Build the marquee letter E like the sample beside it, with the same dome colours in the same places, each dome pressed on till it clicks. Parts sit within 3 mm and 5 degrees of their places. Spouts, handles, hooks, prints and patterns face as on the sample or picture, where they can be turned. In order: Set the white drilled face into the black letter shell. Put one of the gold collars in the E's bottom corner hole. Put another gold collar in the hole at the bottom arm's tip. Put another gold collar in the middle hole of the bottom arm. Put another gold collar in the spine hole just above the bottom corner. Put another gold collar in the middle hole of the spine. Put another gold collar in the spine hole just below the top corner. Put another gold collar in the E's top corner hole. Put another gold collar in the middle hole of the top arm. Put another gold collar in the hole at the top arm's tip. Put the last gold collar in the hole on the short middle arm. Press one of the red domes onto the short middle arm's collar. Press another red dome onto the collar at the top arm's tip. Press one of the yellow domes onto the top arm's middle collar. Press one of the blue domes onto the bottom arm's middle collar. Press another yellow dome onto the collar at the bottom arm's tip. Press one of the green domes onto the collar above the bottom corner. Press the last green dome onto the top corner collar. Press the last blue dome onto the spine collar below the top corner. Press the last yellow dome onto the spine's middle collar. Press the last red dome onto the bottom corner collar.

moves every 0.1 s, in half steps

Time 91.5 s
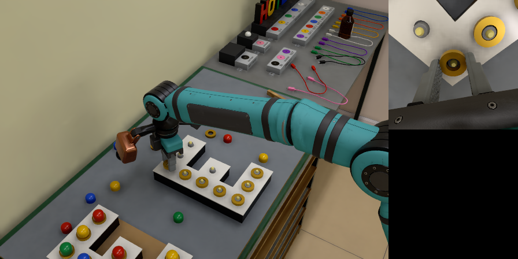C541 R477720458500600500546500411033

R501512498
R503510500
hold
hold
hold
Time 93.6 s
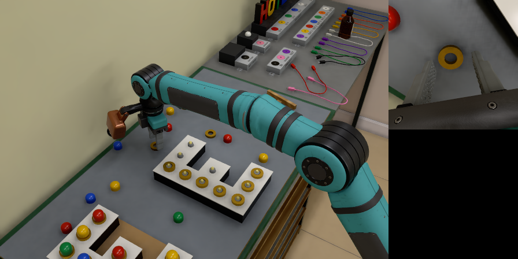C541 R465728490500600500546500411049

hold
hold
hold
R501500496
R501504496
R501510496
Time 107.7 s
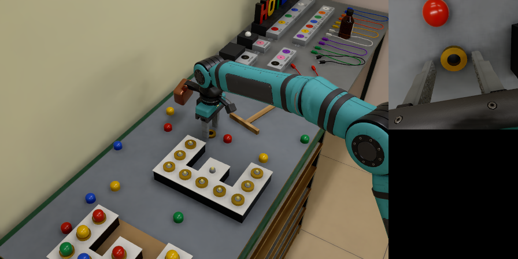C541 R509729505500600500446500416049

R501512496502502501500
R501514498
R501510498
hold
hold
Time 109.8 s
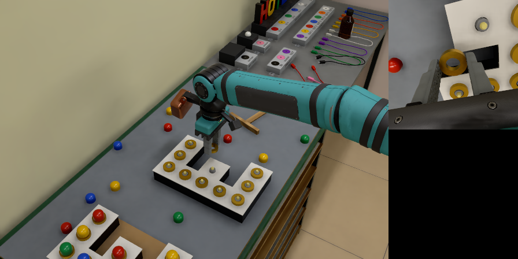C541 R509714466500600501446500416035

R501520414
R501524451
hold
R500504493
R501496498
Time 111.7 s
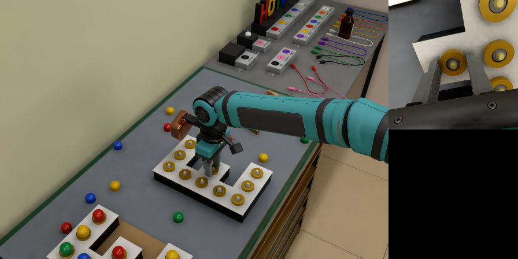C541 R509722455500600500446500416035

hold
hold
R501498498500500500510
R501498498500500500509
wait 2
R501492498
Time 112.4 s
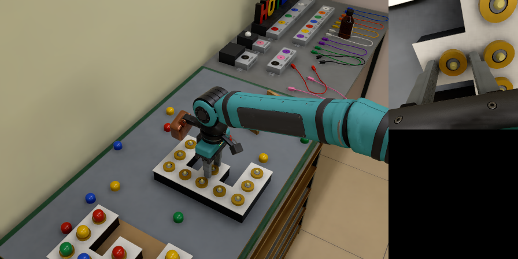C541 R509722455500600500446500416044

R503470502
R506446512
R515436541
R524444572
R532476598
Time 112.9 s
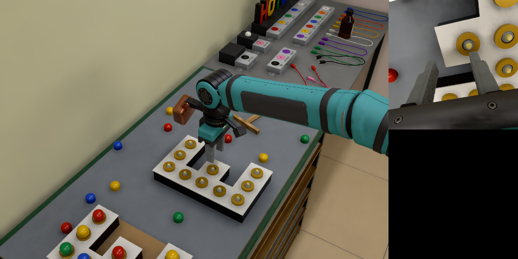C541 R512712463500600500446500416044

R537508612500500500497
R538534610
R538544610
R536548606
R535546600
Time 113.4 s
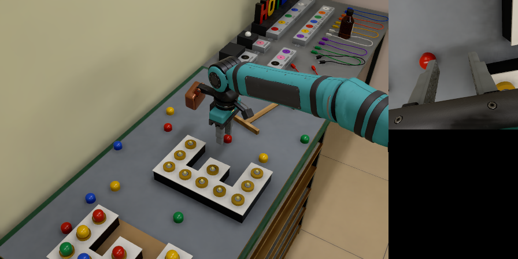C541 R519720488500600499446499416041

R528538580
R520526557
R512512531
hold
hold
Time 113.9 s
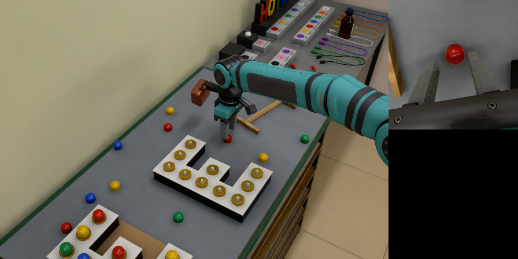C541 R523725498500600500446500416041

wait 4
R498498496
hold
hold
R501496498
hold
hold
R501506496
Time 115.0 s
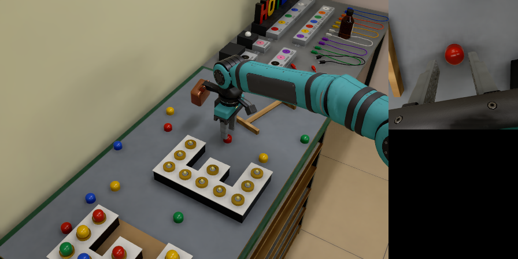C541 R523725498500600500446500416041

R499514494
R499524494
R501526496
R501524496
R501516498
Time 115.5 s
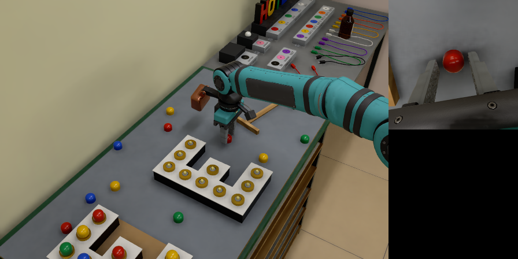C541 R523730498500600500446500416041

hold
R501502498
R500498497
R500498497500502500473
R500496497
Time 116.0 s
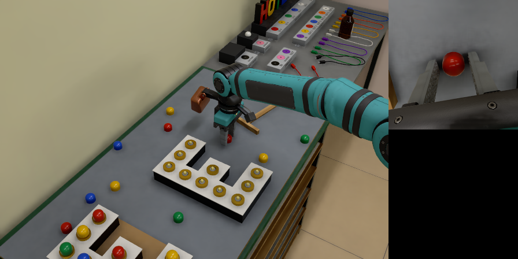C541 R523732498500600500446500416041

hold
hold
R497492488
R491482468
R483468443
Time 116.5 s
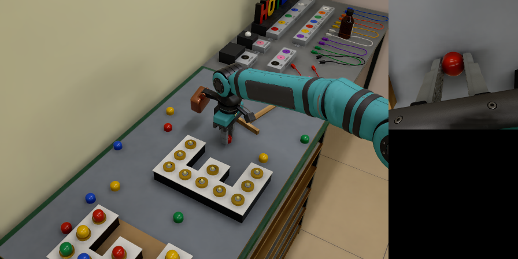C541 R522731496500600500446500416027

R475456419
R470452406
R469448400
R468450399
R468450399
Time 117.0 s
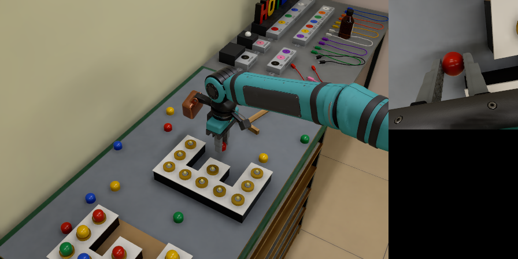C541 R516721477500600500446500416027

R468454399
R469464400
R472478413
R480500436
R490510463
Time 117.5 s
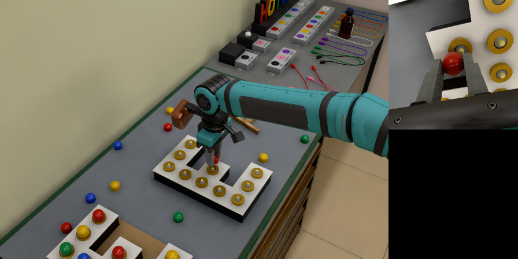C541 R509715456500600500446500416027

R496510482
hold
R501498498
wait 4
R503498500
hold
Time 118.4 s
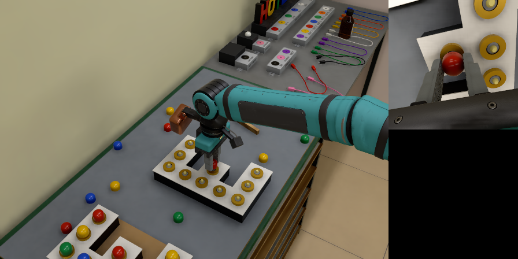C541 R509716454500600500446500416027

hold
hold
R501504498
R501510498
R501514498
R500514500
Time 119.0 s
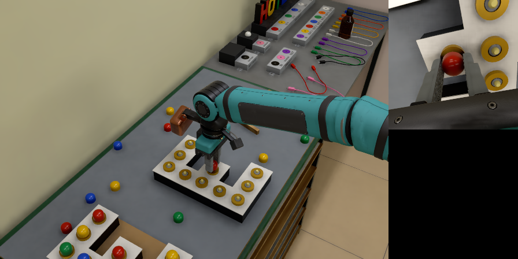C541 R509718455500600500446500416027

R501512498502498501500
R501512498
R501514498
R501520498
hold
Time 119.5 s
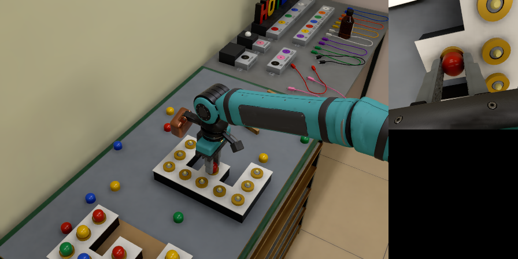C541 R509720455499600501446500416028

R501518498
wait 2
R501506498
R501500498
R501498498
R501498498500500500510
hold
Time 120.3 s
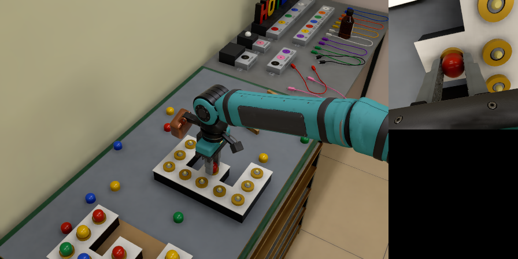C541 R509720455500600501446500416035

hold
hold
R503492500
R503468500
R500440503
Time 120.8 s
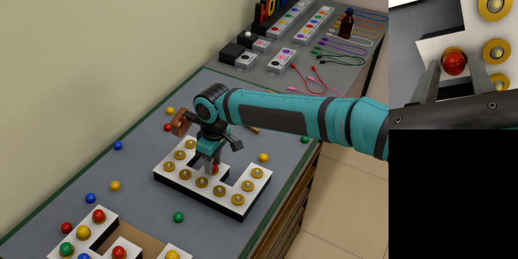C541 R509718455500600500446500416037

R489416519500492500500
R475416541500484500500
R455454571500472500500
R443498595500464500500
R435530606498458499500
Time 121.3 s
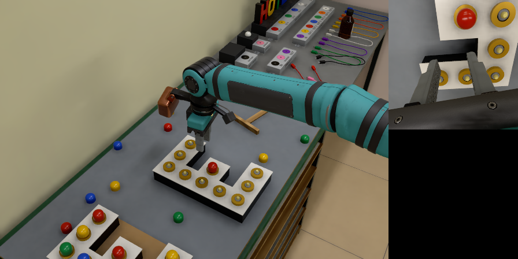C541 R501707468500600500462500407037

R434540610500458500504
R435540609500458500500
R435540609502458501500
R433540607500458500500
R433540607502458501500
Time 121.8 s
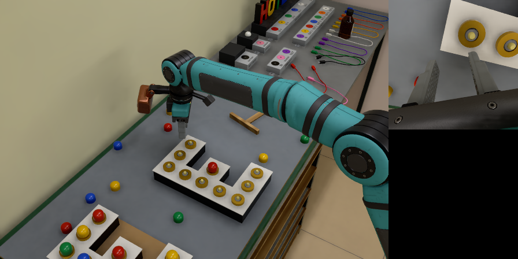C541 R486717493500600500494500400041

R435540606500458500500
R438538601502460501500
R448532584502468501500
R462522562502476501500
R481510533
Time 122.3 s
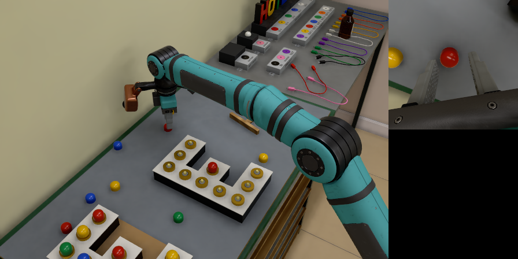C541 R474725512500600500520500402041

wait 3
R500496497
hold
hold
R500496497
hold
R498496496
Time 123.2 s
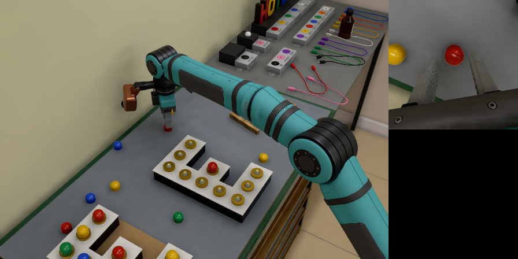C541 R473725513500600500521500402041

R500496497
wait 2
R500506497500498500500
R501514496
R501524496
R501526496
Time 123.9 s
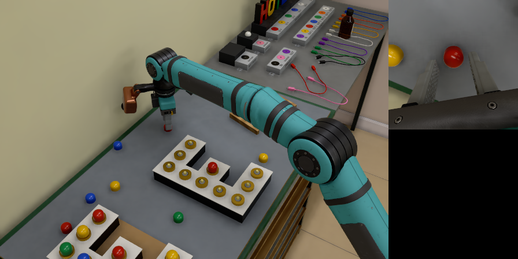C541 R473727513500600500522500402041

R501522498
R501518498
hold
hold
R500496497
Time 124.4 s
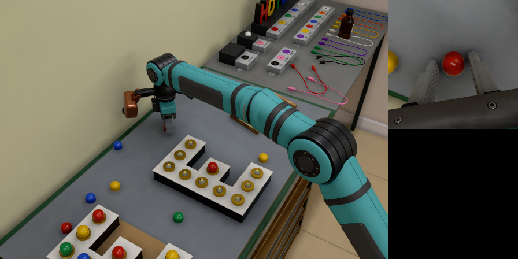C541 R473731513500600500522500402041

R500496497500500500473
hold
hold
hold
R506488489
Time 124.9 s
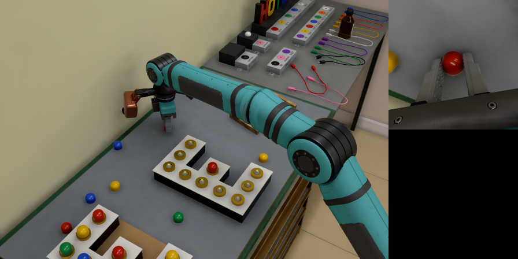C541 R473731513500600500522500402027

R515470476
R529452454
R543440432
R552438416
R558438408
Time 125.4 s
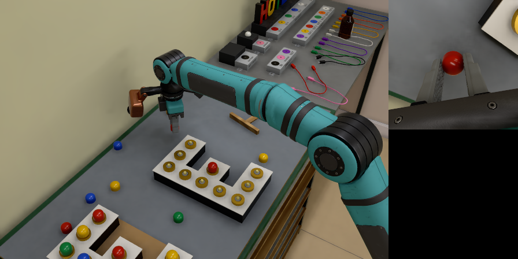C541 R481721500500600500522500402027

R559444407
R559454407
R552472419
R539496440
R523510465
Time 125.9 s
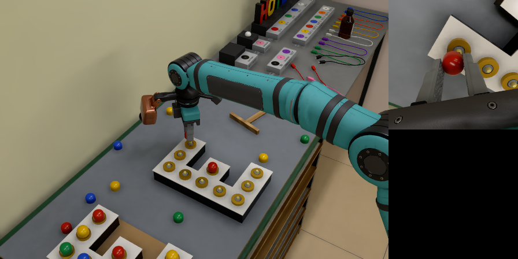C541 R492715483500600500522500402027

R509512484
R502502494
hold
hold
R500504497
R500510497
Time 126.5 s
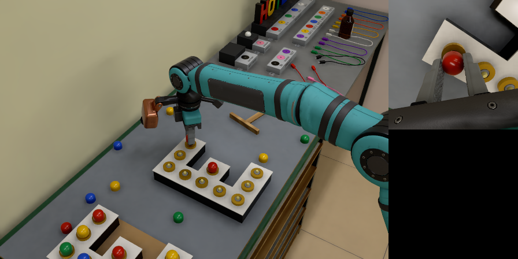C541 R492717482500600500522500402027

R500514497
R501512498
R501512498
R501512498
R501514498
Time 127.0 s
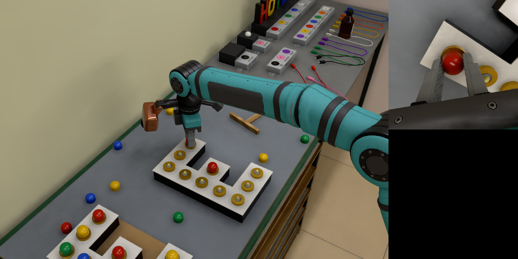C541 R492719482500600500522500402027

R501520498
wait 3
R500512497
hold
R500510497
R500504497
R501498498
R501496498
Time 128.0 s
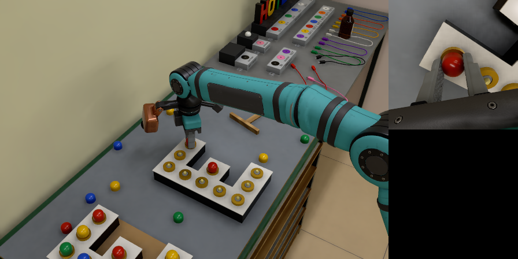C541 R492720482500600500522500402027

R501496498500500500510
hold
hold
hold
R501492498
R501472498
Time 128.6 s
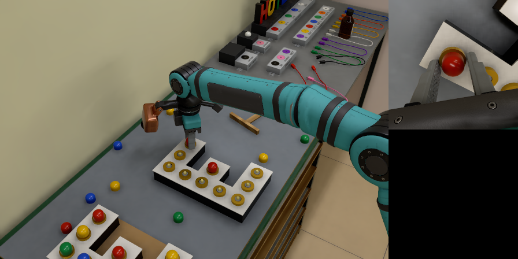C541 R492720482500600500522500402037

R500448500
R496420512500496500500
R490414527500492500500
R479444559500484500500
R470484585500476500500
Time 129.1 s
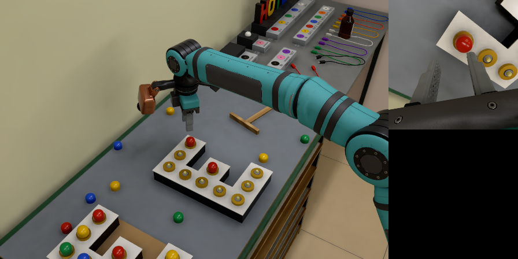C541 R490705488500600500528500404037

R466522604501472498500
R463536607501470498504
R463538607500470500500
R463538604500468500500
R465538606500470500500
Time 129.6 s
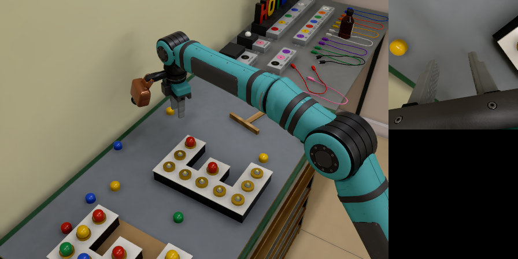C541 R481713513500600500550499413041

R463538604502470501500
R464538603502470501500
R468540593502472501500
R476540569501480498500
R485534544501488498500
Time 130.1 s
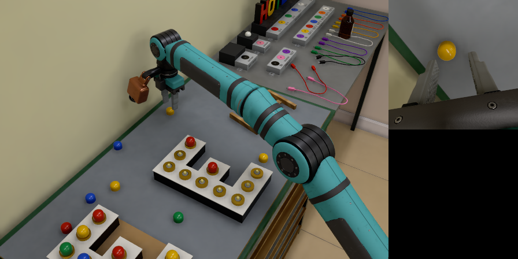C541 R474723533500600500566500425041

R493520517
R498506506502498501500
hold
hold
hold
R501508496
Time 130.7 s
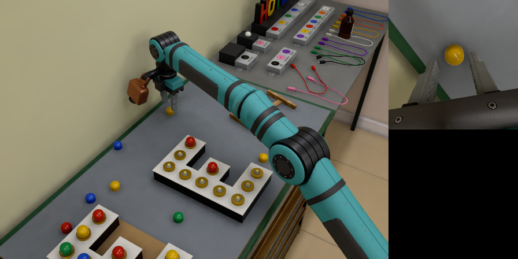C541 R474725535500600500567500426041

R501516496
R501524496
R501526496
R502524497
R502516497
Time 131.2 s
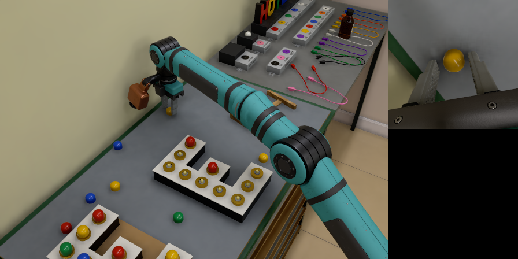C541 R474730535500600500567500426041

R501508498
R500500497
hold
R500496497500500500473
hold
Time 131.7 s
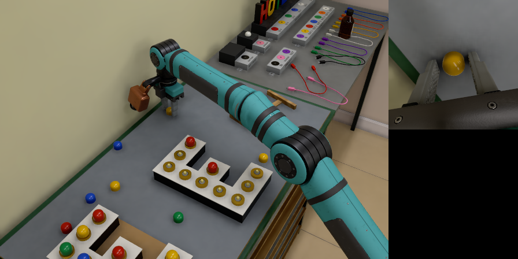C541 R474731535500600500567500426034

hold
hold
R503490482
R509480457
R514462423
